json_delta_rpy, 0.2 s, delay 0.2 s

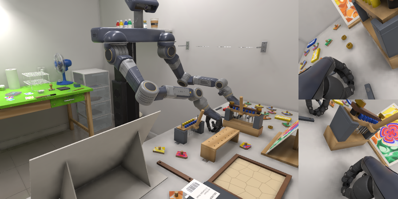R 505 128 15, 0 0 -100, 84 54 0, 10, tips 15 32 125, 24 54 126, 7 60 126, -10 40 66, -21 39 59. L 519 410 15, 0 0 -100, -99 -17 0, 9, tips 16 -37 123, 24 -61 125, 6 -61 124, -10 -41 57, -22 -42 51. Base. Camera 958 -848 509, -67 68 -29, 71 70 -1

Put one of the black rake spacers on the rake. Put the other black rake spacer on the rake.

{"right": {"position": {"x": -0.1, "y": 0.6, "z": 6.6}, "grip": 0.00, "thumb": {"thumb_x": 0.2, "thumb_y": 0.6, "thumb_z": -0.3}, "index": {"index_x": -0.3, "index_y": -1.6, "index_z": -0.3}, "middle": {"middle_x": 0.0, "middle_y": -1.4, "middle_z": -0.1}, "ring": {"ring_x": 0.0, "ring_y": 0.0, "ring_z": -1.0}, "little": {"little_x": 0.9, "little_y": 0.0, "little_z": -1.4}}, "left": {"grip": 0.00}}
